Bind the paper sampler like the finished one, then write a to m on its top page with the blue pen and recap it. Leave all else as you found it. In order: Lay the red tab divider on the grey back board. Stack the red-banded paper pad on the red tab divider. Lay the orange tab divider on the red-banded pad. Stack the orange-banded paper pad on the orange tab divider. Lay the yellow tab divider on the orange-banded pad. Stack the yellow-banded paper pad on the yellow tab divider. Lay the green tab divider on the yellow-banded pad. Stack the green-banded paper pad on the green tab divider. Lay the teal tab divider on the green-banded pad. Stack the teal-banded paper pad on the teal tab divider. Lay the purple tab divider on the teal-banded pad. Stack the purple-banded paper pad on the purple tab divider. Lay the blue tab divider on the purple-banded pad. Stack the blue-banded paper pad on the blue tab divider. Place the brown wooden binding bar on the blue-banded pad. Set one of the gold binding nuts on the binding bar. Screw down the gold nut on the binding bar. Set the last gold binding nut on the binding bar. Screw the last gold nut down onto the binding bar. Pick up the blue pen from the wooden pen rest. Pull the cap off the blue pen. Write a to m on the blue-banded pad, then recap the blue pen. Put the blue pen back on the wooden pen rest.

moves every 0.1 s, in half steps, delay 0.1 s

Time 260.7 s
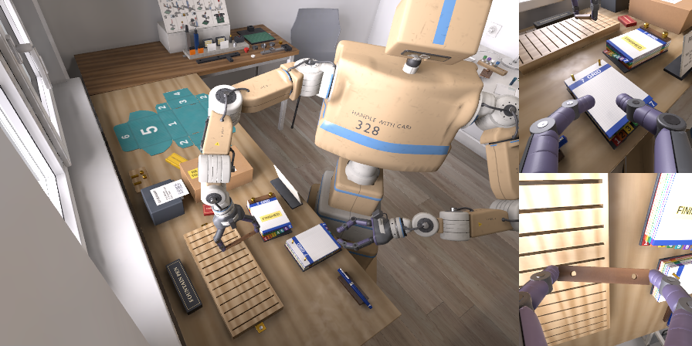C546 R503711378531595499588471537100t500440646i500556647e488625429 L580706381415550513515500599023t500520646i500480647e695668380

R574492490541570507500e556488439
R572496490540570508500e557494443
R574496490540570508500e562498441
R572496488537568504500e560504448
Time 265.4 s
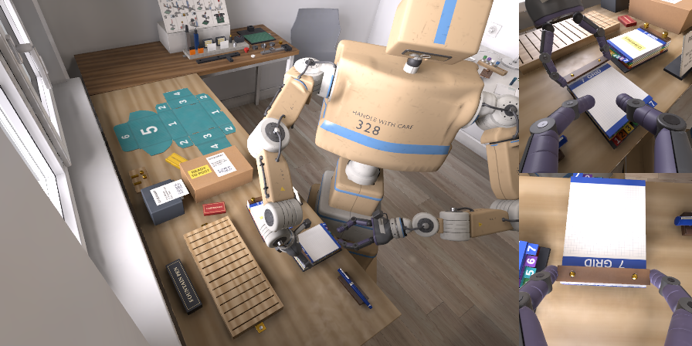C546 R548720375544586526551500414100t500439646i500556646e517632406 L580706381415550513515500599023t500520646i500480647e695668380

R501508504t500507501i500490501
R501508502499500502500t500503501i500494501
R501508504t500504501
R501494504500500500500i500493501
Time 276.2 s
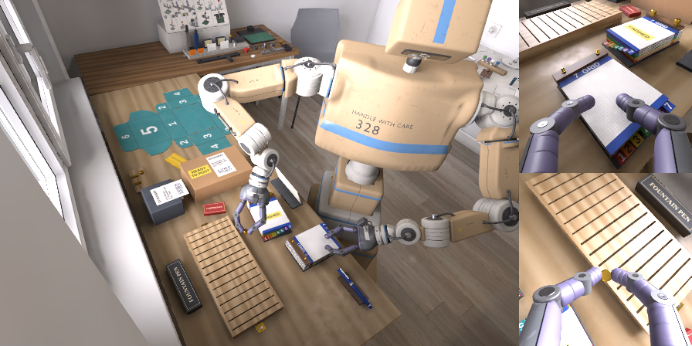C546 R509708383484581444401491515008t500488645i500513646e478632454 L573717382415550513515500599023t500520646i500480647e687673383

R632504459508452492500
R632500467510452493500
R624498474509456493500
R589508484505468496500t500508497i500486494
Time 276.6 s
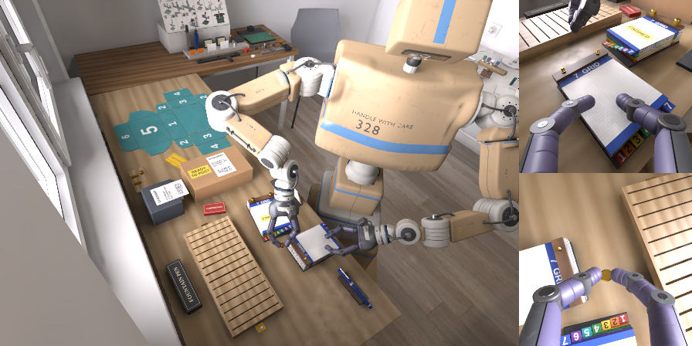C546 R538710374508586449402497479008t500488645i500513646e486635435 L573717382415550513515500599023t500520646i500480647e687673383

R552516494503480497500t500507497i500488495
R523512500t500505498i500490496
Rt500503499i500493498
hold
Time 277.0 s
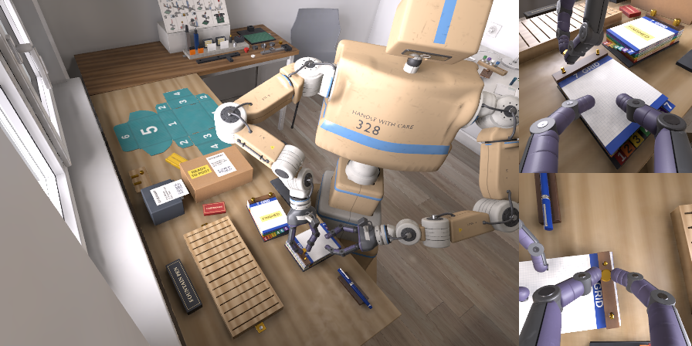C546 R551713372518587454407500463009t500488646i500513646e491637428 L573717382415550513515500599023t500520646i500480647e687673383

hold
Rt500505498
hold
hold
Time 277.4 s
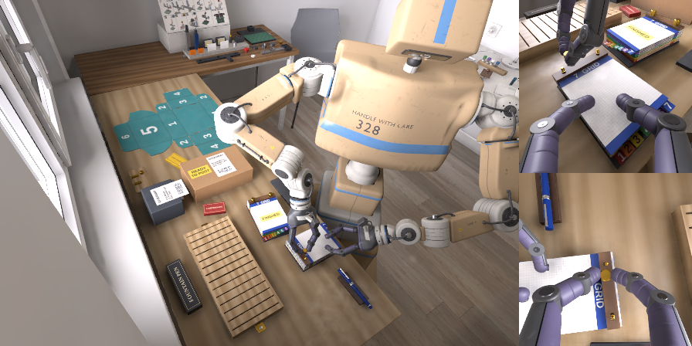C546 R551713372518587454407500463010t500487646i500513646e491637428 L573717382415550513515500599023t500520646i500480647e687673383

R501498502
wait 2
R501496502
hold
R503498497500498500500 L501502502
R509502487 L501510502
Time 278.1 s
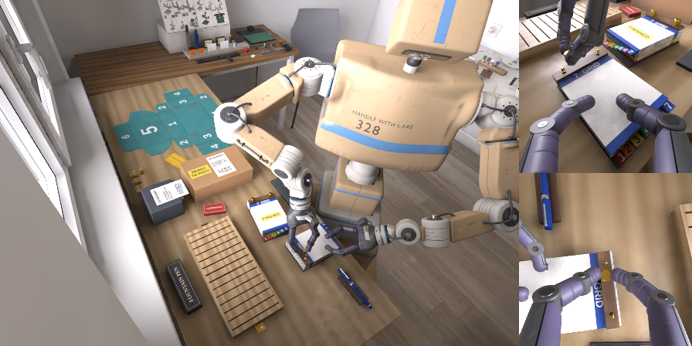C546 R551713372518587454407500464010t500487646i500513646e491637429 L573717382415550513515500599023t500520646i500480647e687673383

R510504483 L501512502
R508506485 L501510502
R506506492
L501500502
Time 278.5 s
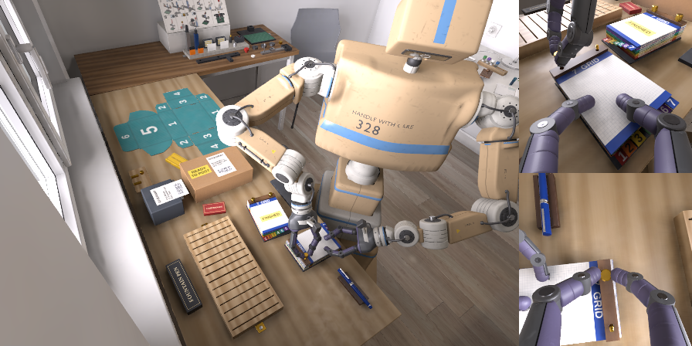C546 R553715369519587454407500463010t500487646i500513646e493638426 L573720382415550513515500599023t500520646i500480647e687674384

R502498501498500501500
hold
hold
L502500501
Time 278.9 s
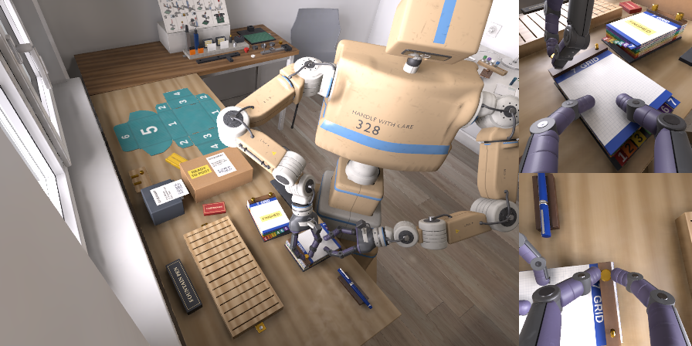C546 R553715368519587453407500463010t500487646i500513646e493639426 L573720382415550513515500599023t500520646i500480647e686674384

L502504501
L502508501
L502510501
L502512501t500501500
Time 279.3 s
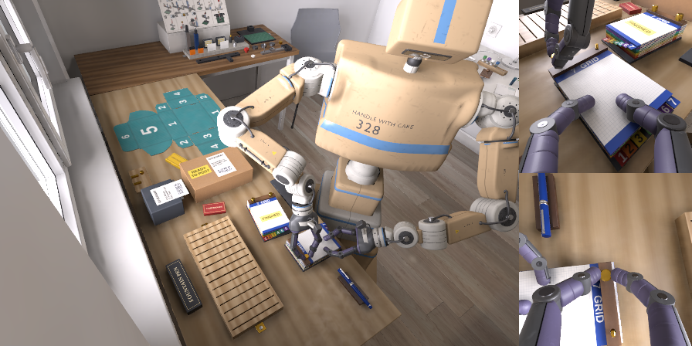C546 R553715369519586453407500463010t500487646i500513646e493639426 L573720382414549513515500599023t500520646i500480647e686674385

hold
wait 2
R501498502
R501502502 Li500499501
R501504502
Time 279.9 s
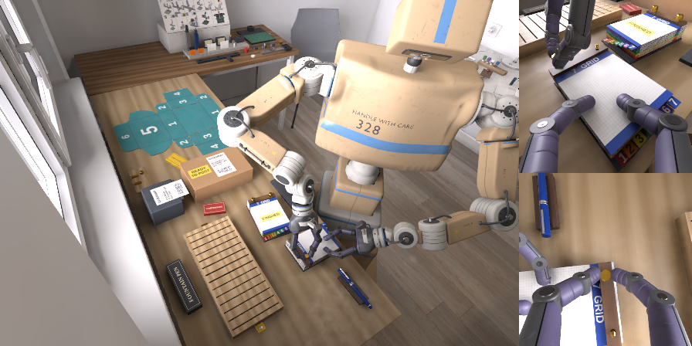C546 R553715368519587453407500463010t500487646i500513646e493639426 L573720382414549513515500599023t500521646i500481646e686674385

R501504502 L503510503i500498501
R502504501t500504499i500493497
R502506501 Lt500500501
R501496502t500505498i500491496
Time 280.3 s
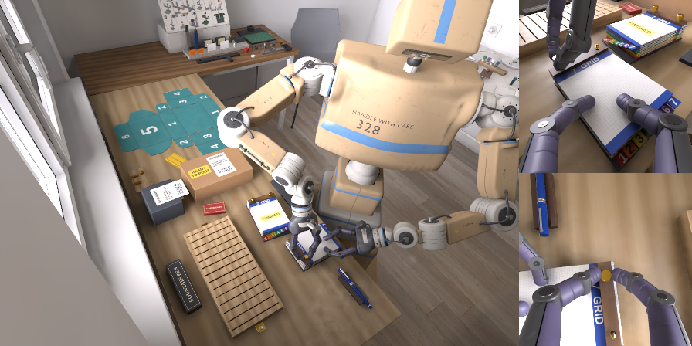C546 R553716368519586453407500463010t500487646i500513646e493640427 L572720382414549513515500599023t500521646i500481646e686674385

hold
hold
Li500498501
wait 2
Rt500503499i500495498
Rt500501500i500499500
Rt500498500i500502500
Rt500497500i500502500 Lt500502501
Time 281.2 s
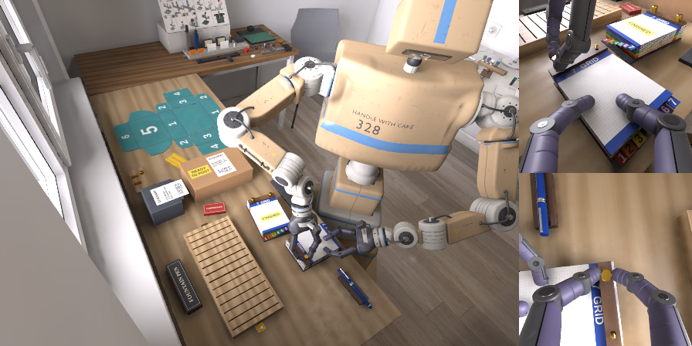C546 R553716368519587453407500463011t500487646i500514646e493640427 L573720382414549513515500599023t500520646i500480647e686674385

hold
Rt500499500 Lt500502500
R504498499514500506500
R505500495542500515500t500499500
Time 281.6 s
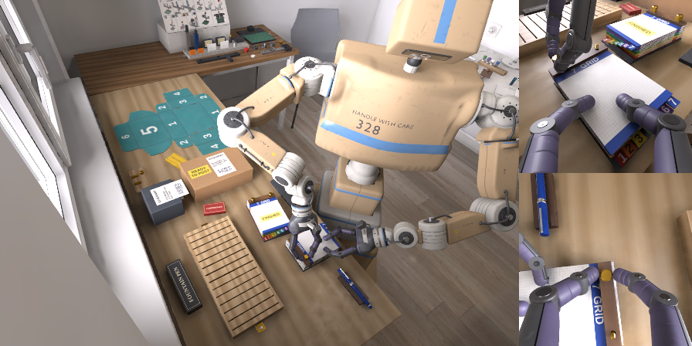C546 R553716368517588457407500462015t500484646i500516646e495639424 L572720382414549513515500599023t500520646i500480647e686674385

R504500493560500523500e603446394 Li500497501
R504498493568500527500e634432392
R503494495552502523500t500502500i500498500e622444422
R501492498524504512500t500507498i500492498 Lt500501501
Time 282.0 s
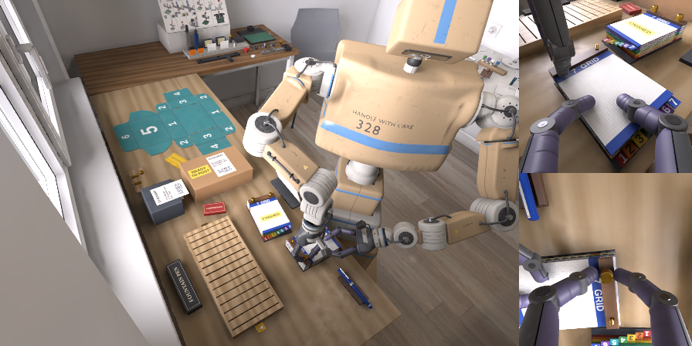C546 R553718368503600494407501462016t500483646i500516646e512630408 L572720382414549513515500599024t500521646i500481646e686674385

R499494502505504505500t500502499i500498499e525486487 L503508503
R499498502500504500500t500505498i500492497
R501498502500528500500t500509496i500486494e506488498 L502510501i500497501
R501496502500568500500t500512495i500483493e504490499 Lt500502501
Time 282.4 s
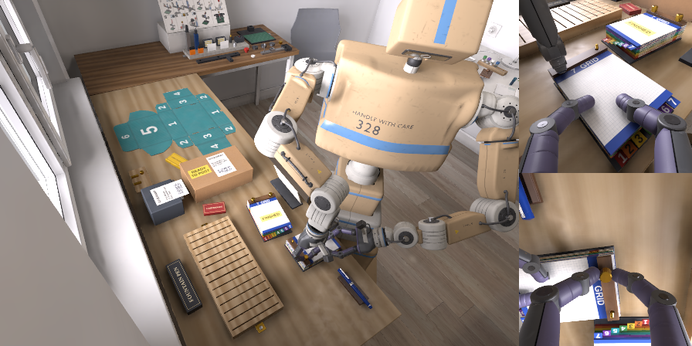C546 R553717368500600500405500468010t500487645i500513645e521625403 L573720382414549513515500599023t500520646i500480647e686675385

R501496502500596500500e505494496
R501496502500610500500e501498502
R501496504498616501500e501502498
R501496504500614500500i500483493e500502500
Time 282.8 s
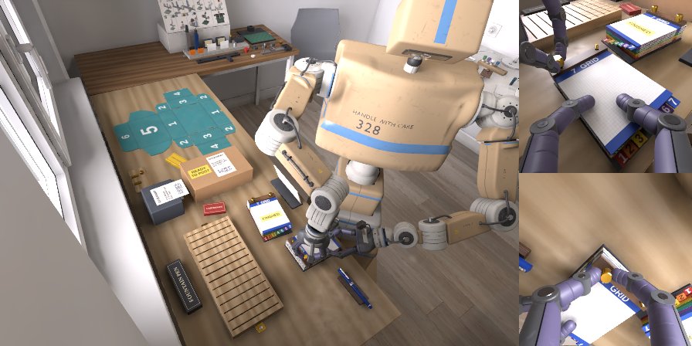C546 R553717367500600500408500539008t500488645i500513645e521624403 L573720382414549513515500599023t500520646i500480647e686674385

R501496502500614500500e502502499 Li500496501
R502496501500614500500e504498499
R503496503500612500500
R502496501500614500500t500510496i500485493e501502502 L502508501t500502501
